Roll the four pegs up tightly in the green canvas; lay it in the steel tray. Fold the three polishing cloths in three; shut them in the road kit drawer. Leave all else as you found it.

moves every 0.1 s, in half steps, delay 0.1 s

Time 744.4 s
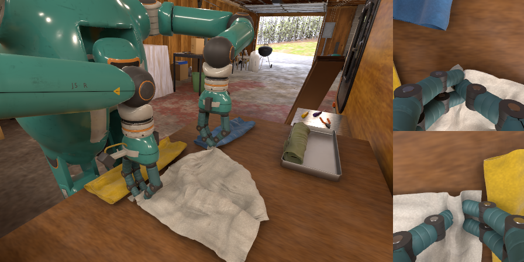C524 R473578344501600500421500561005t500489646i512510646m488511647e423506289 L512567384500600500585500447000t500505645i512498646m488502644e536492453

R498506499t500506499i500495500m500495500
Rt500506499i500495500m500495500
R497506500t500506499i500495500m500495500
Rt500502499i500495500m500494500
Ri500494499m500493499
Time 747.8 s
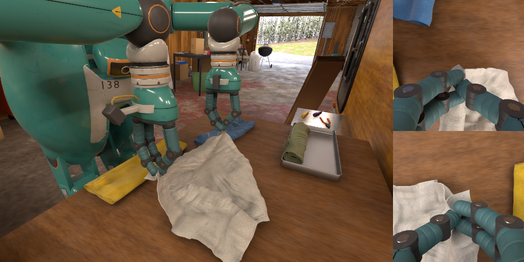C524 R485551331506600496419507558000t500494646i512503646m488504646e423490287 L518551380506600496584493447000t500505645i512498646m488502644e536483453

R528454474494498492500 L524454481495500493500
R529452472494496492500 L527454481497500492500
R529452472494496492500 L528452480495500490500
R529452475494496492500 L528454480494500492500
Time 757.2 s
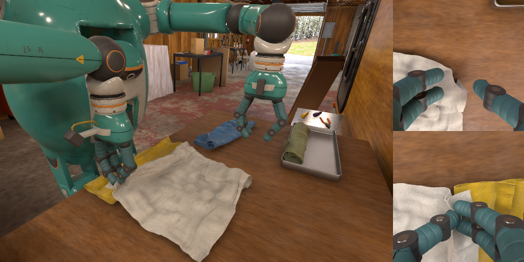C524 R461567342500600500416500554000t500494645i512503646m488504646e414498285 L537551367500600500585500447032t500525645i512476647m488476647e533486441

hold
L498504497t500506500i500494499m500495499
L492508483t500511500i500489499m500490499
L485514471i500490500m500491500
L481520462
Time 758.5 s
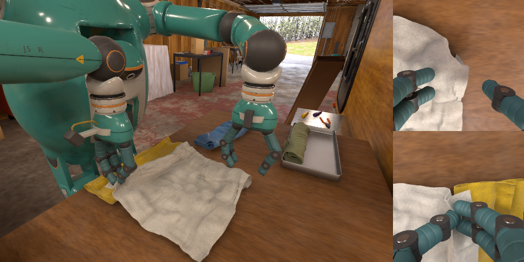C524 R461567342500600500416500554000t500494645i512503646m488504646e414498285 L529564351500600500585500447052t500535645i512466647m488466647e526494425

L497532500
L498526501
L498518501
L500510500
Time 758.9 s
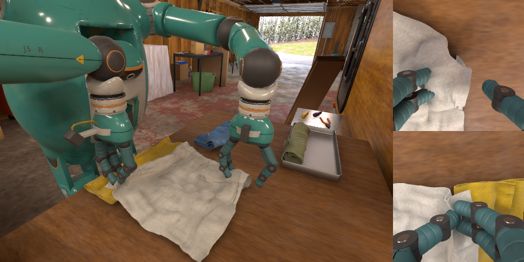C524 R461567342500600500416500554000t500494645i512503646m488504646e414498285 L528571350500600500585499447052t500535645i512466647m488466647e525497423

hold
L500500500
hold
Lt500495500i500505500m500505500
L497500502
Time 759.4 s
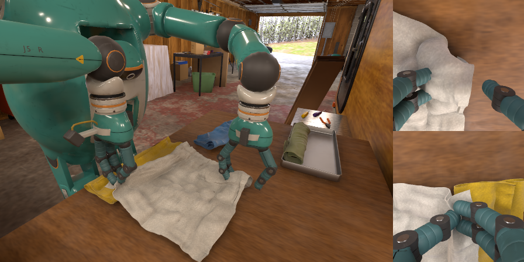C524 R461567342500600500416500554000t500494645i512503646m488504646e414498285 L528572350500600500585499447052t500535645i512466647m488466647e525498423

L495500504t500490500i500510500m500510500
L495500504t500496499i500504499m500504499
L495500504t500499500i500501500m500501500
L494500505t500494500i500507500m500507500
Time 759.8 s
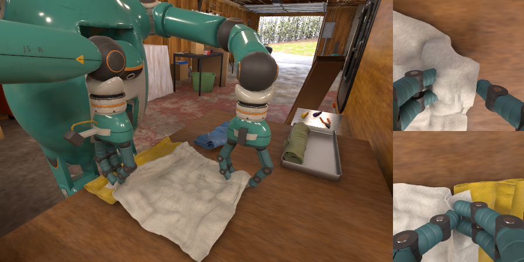C524 R461567342500600500416500554000t500494645i512503646m488504646e414498285 L527572351501600500585499447036t500527645i512474646m488474646e525498424

L494500505t500496500i500504500m500504500
L494500502t500496500i500505500m500505500
L494500502t500496500i500505500m500505500
Lm500505500
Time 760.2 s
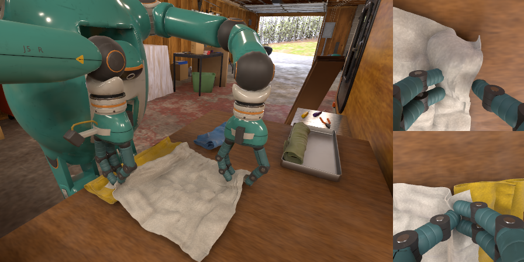C524 R461567342500600500416500554000t500494645i512503646m488504646e414498285 L526572352501600500585499447028t500523645i512478647m488478647e526498425

Lt500496500i500505500m500505500
Lt500496500i500505500m500505500
Lt500496500i500505500m500505500
Lt500496500i500505500m500505500
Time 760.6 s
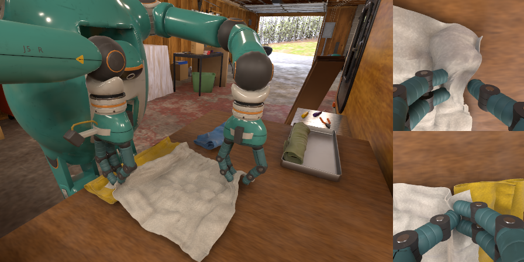C524 R461567342500600500416500554000t500494645i512503646m488504646e414498285 L526572352501600500585499447016t500518645i512484647m488484647e526498425

Lt500496500i500505500m500505500
Lt500496500i500505500m500505500
Lt500496500i500505500m500505500
Lt500496501i500505500m500505500
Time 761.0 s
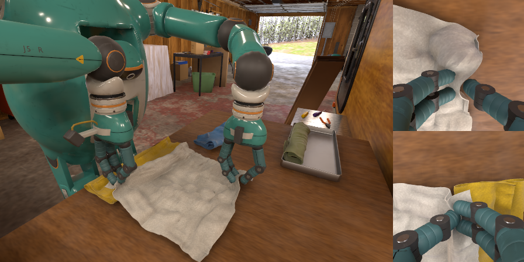C524 R461567342500600500416500554000t500494645i512503646m488504646e414498285 L526572352500600500585499447007t500514645i512489647m488489647e526498425

Lt500496501i500506500m500505500
Lt500495500i500506500m500506500
Lt500494500i500506500m500506500
Lt500494499
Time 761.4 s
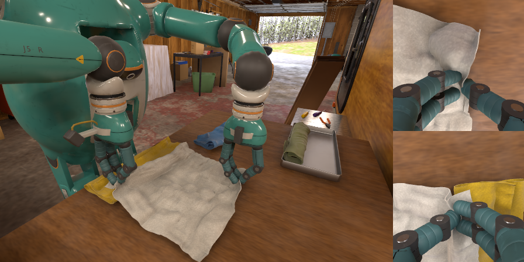C524 R461567342500600500416500554000t500494645i512503646m488504646e414498285 L526572352500600500585499447000t500509646i512495647m488495647e526498425

Lt500496499i500503499m500503499
Lt500485493i500513494m500513494
Lt500475486i500521489m500521489
Lt500469480i500525485m500526485
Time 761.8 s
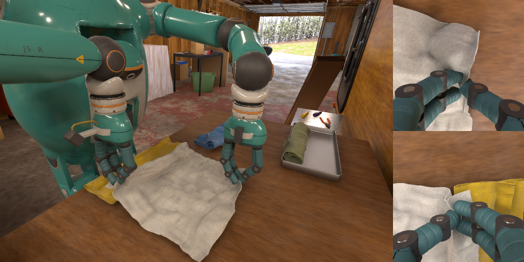C524 R461567342500600500416500554000t500494645i512503646m488504646e414498285 L526572352500600500585499447000t500507646i512498647m488496648e526498425

hold
Lt500472481
Lm500521487
hold
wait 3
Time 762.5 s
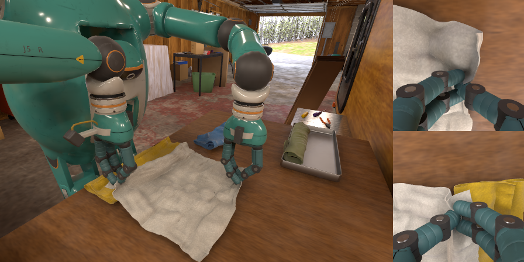C524 R461567342500600500416500554000t500494645i512503646m488504646e414498285 L526572352501600500585499447000t500504645i512499647m488501646e526498425

hold
Lt500474483
hold
Rm500479488
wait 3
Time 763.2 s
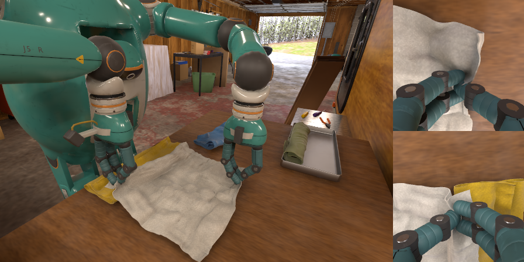C524 R461567342500600500416500554000t500494645i512503646m488504646e414498285 L526572352501600500585499447000t500503644i512499647m488501646e526498425

hold
hold
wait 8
L500500503
L496502505t500481487i500518489m500515490
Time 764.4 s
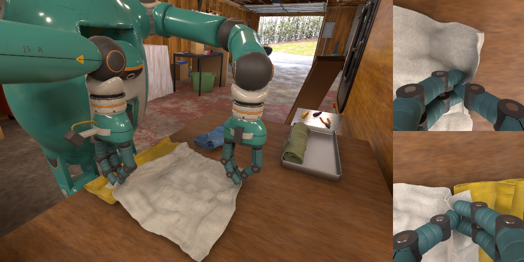C524 R461567342500600500416500554000t500494645i512503646m488504646e414498285 L526572352500600500585499447000t500503644i512498647m488501646e526498425

L495502506t500498496i500500496m500497497
L493502508t500516501i500484499m500486500
L494504509t500521502i500480500m500479501
L494506509t500523503i500479501m500475503
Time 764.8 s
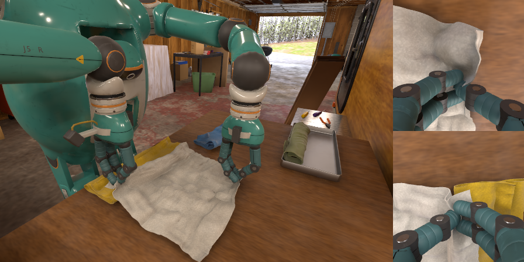C524 R461567342500600500416500554000t500494645i512503646m488504646e414498285 L525572353501600500585499447000t500504642i512495645m488499644e527498426

L496506508t500512502i500489501m500485502
L498508507t500502501i500497501m500494501
L498512507t500498500i500501500m500500501e501500502
L499516506m500501500
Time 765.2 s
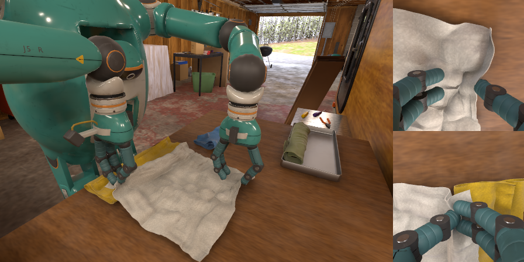C524 R461567342500600500416500554000t500494645i512503646m488504646e414498285 L524574355501600500585499447032t500525646i512476647m488477647e527499428

L500516503
L500518503
hold
L500504500
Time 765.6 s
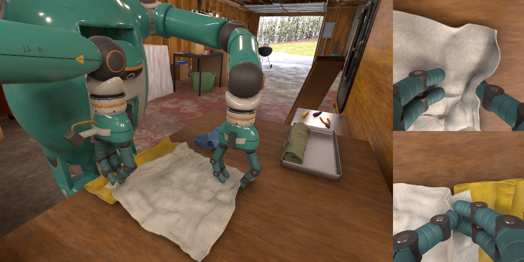C524 R461567342500600500416500554000t500494645i512503646m488504646e414498285 L524578356500600500585499447029t500523645i512478647m488478647e527500428

hold
hold
L500500500498502497500t500504500i500496500m500496500
L502498499494502492500t500507500i500493500m500493500
L503498498492500489500i500494500m500494500
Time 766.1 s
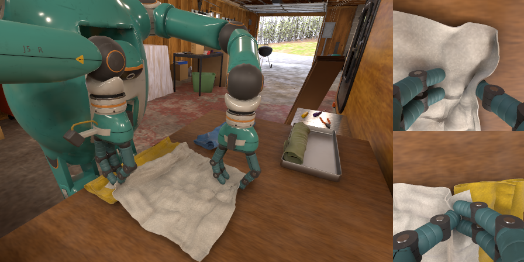C524 R461567342500600500416500554000t500494645i512503646m488504646e414498285 L524578356501600499584498446030t500524645i512477647m488477647e527500428

L505500496492498486500
L504502499494500489500
L503500498495500494500
L503500498
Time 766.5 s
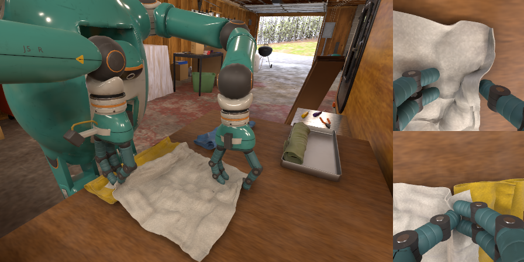C524 R461567342500600500416500554000t500494645i512503646m488504646e414498285 L525578355509599494584489447042t500530646i512471647m488471647e528499430

L504500499499500498500
R503500500 L506500498
R506500498 L508500497
R510502493 L514500495
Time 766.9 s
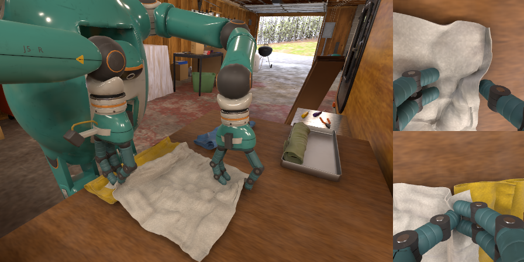C524 R461567342500600500416500554000t500494645i512503646m488504646e414498285 L526578355512599492583486447042t500530645i512471647m488471647e528499430

R513502490 L518500494
R516502491 L518500494
R516502491 L518500494
R514502492 L516500495
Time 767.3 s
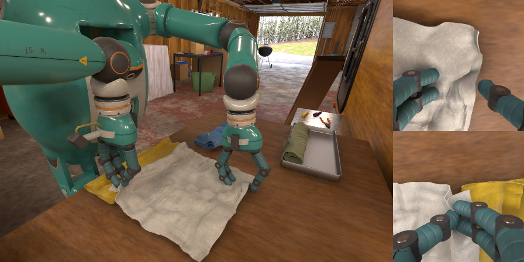C524 R463567340500600500416500554000t500494645i512503646m488504646e414498285 L529578354512599492583486447042t500530645i512471647m488471647e528499430

R511500494 L512500496
L508500497
R502500499
hold
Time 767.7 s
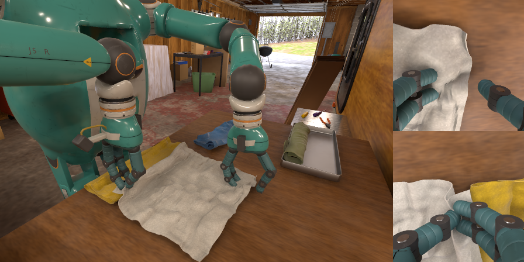C524 R466567339500600500416500554000t500494645i512503646m488504646e415498285 L532578353511599492583486447042t500530645i512471647m488471647e528499429

hold
L495498494
L489494486
L483492478
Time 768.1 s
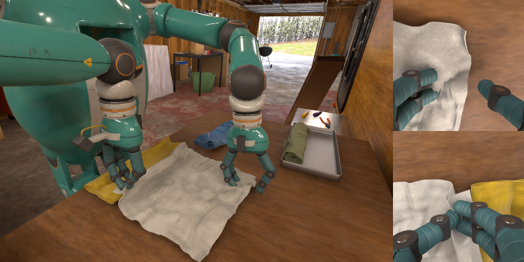C524 R466568339500600500416500554000t500494645i512503646m488504646e415498285 L531578352512599492583486447042t500530645i512471647m488471647e527499428

L481494475
L482500473
L482504473
L484506479
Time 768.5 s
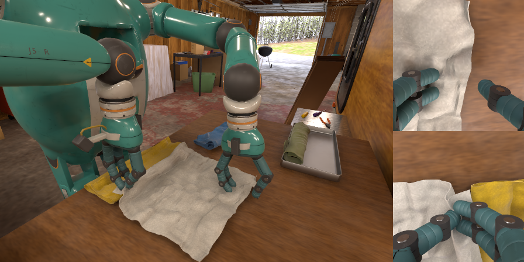C524 R466568339500600500416500554000t500494645i512503646m488504646e415498285 L527577346512599492583486447042t500530645i512471647m488471647e525499423

L488506484
L493504490
hold
hold
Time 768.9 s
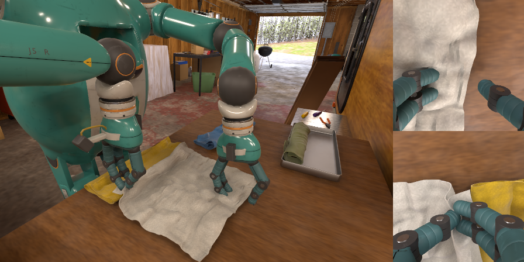C524 R466568339500600500416500554000t500494645i512503646m488504646e415498285 L525578343512599492583486447042t500530645i512471647m488471647e522500420

hold
L500502500
hold
L500504500
hold
L500502500
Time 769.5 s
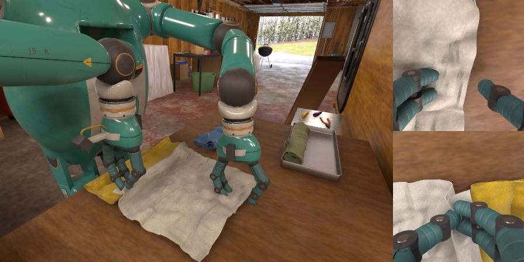C524 R466567339500600500416500554000t500494645i512503646m488504646e415498285 L525578343512599492583486447042t500530645i512471647m488471647e522501420

L502502499
L508502497
L511502494
L514502492
L516500491
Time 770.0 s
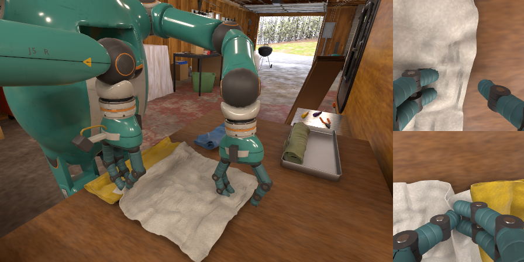C524 R466568339500600500416500554000t500494645i512503646m488504646e415498285 L527578343511599492583486447042t500530645i512471646m488471647e522501419

L517500492
L515500493
L514500492
L513500490
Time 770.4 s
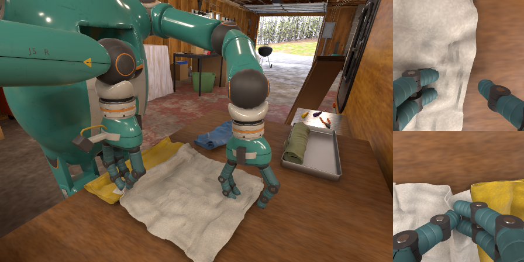C524 R466568339500600500416500554000t500494645i512503646m488504646e415498285 L530578341511599492583486447042t500530645i512471646m488471647e521501418

L508500494
hold
hold
hold
L498478504
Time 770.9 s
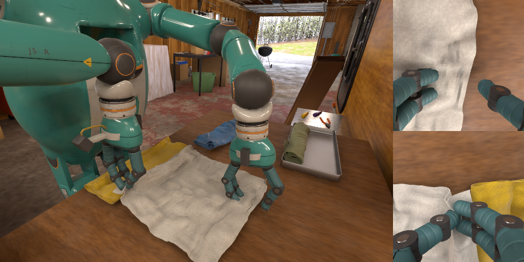C524 R466568339500600500416500554000t500494645i512503646m488504646e415498285 L531578340512599492583486447042t500530645i512471646m488471647e520501416

L497458510t500496500i500504500m500504500
L495454516t500495500i500505500m500505500
L489464528503498500500t500495500i500505500m500505500
L477470545504498505500t500496499m500503499
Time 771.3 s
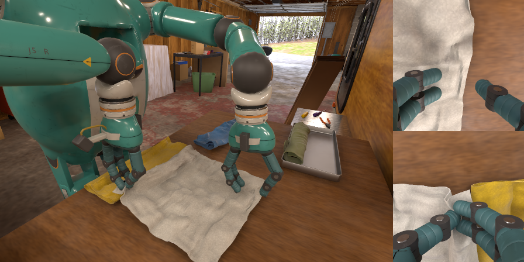C524 R466567339500600500416500554000t500494645i512503646m488504646e415498285 L530571343512599492583486447035t500526645i512475646m488474647e523497419

L463476563505500506500t500489497i500508498m500508498
L454484578506500508500t500496499i500502499m500503499
L447488583506500508500t500493499i500506499m500506499
L445492580504500509500t500501501i500499501m500499501
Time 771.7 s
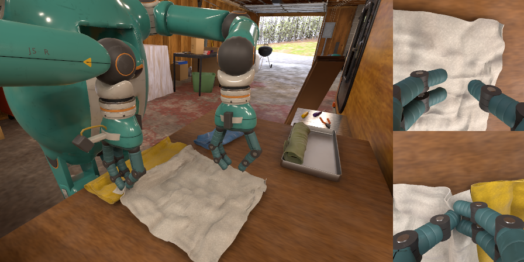C524 R466568339500600500416500554000t500494645i512503646m488504646e415498285 L522566357508600495584491447022t500519644i512480645m488480645e529493430

L445496577503500508500t500496500i500503500m500503500
L444502575505500506500t500505502i500498501m500498501
L444506575505500506500
L448506570505500506500
